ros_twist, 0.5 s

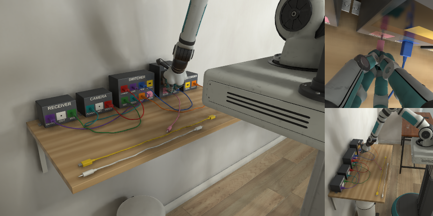R 686 -165 973, 54 -24 -81, -56 -82 -13, 3, tips 0 -8 150, 5 -1 150, 10 7 152, 1 8 150, -5 0 150. Base. Camera -161 588 1336, 71 -59 -38, -63 -77 1

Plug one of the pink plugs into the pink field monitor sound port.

twist: {linear: {x: 0.001, y: -0.001, z: 0.000}, angular: {x: 0.00, y: 0.00, z: 0.00}}
gripper: {position: 0.080}
thumb: {thumb_x: 0.000, thumb_y: 0.000, thumb_z: 0.000}
index: {index_x: 0.000, index_y: 0.000, index_z: 0.000}
middle: {middle_x: 0.000, middle_y: 0.000, middle_z: 0.000}
ring: {ring_x: 0.000, ring_y: 0.000, ring_z: 0.000}
little: {little_x: 0.000, little_y: 0.000, little_z: 0.000}
cmd_vel: {linear: {x: 0.000, y: 0.000}, angular: {z: 0.000}}
